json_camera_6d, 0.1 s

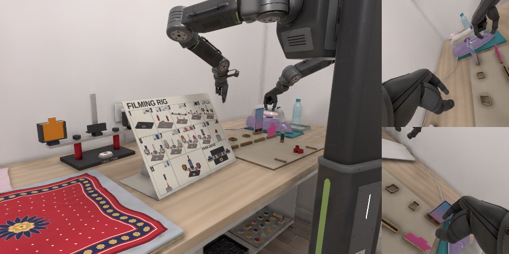R 412 -97 1322, -1 97 23, -61 -19 77, 13, tips 12 21 104, 13 58 105, 6 37 63, -8 34 55, -18 33 50. L 163 -132 1251, -1 98 22, -25 21 -95, 6, tips 13 -26 104, 13 -53 105, 6 -37 62, -9 -34 55, -19 -34 49. Base. Camera 356, 1 -98 -22
{"right": {"position": [0.412, -0.097, 1.322], "rotation": [-0.790, 0.132, -0.598, -0.613, -0.186, 0.768], "gripper": 0.013, "thumb": [0.012, 0.021, 0.104], "index": [0.013, 0.058, 0.105], "middle": [0.006, 0.037, 0.063], "ring": [-0.008, 0.034, 0.055], "little": [-0.018, 0.033, 0.050]}, "left": {"position": [0.163, -0.132, 1.251], "rotation": [0.968, 0.061, -0.243, -0.251, 0.209, -0.945], "gripper": 0.006, "thumb": [0.013, -0.026, 0.104], "index": [0.013, -0.053, 0.105], "middle": [0.006, -0.037, 0.062], "ring": [-0.009, -0.034, 0.055], "little": [-0.019, -0.034, 0.049]}, "base": [0.000, 0.000, 0.000]}

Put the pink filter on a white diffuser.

{"right": {"position": [0.427, -0.073, 1.315], "rotation": [-0.768, 0.133, -0.626, -0.640, -0.175, 0.748], "gripper": 0.013, "thumb": [0.013, 0.021, 0.104], "index": [0.013, 0.058, 0.105], "middle": [0.005, 0.037, 0.062], "ring": [-0.008, 0.034, 0.055], "little": [-0.017, 0.033, 0.050]}, "left": {"position": [0.163, -0.132, 1.251], "rotation": [0.968, 0.062, -0.243, -0.251, 0.209, -0.945], "gripper": 0.007, "thumb": [0.013, -0.026, 0.104], "index": [0.013, -0.053, 0.105], "middle": [0.005, -0.037, 0.062], "ring": [-0.009, -0.034, 0.055], "little": [-0.018, -0.034, 0.048]}, "base": [0.000, 0.000, 0.000]}
